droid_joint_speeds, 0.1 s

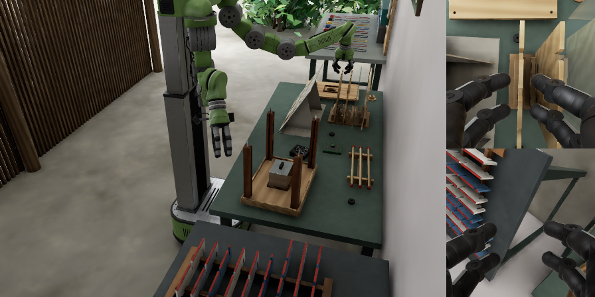R joints 62 -13 76 67 141 117 -39, 330 -665 353, 27 -51 -82, -39 72 -57, 46, tips 18 -31 147, 18 31 147, -18 31 147, -18 -31 147. L joints 10 47 11 57 102 143 -76, 648 384 290, -1 35 -94, 100 -1 -1, 21, tips 18 18 147, 18 -18 147, -18 -18 146, -18 18 147. Torso joints 735. Base. Camera 726 -1720 1085, -30 79 -54, 94 33 -4

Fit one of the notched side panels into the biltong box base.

[0.00, 0.00, 0.00, 0.00, 0.00, 0.00, 0.00, 0.63, 0.000, 0.000, 0.000, 0.000, 0.000, 0.000, 0.000, 0.000, 0.000, 0.000, 0.000, 0.000, -0.01, -0.03, -0.17, 0.03, 0.24, -0.30, 0.29, 0.84, 0.000, 0.000, 0.000, 0.000, 0.000, 0.000, 0.000, 0.000, 0.000, 0.000, 0.000, 0.000, 0.000, 0.000, 0.000, 0.00]
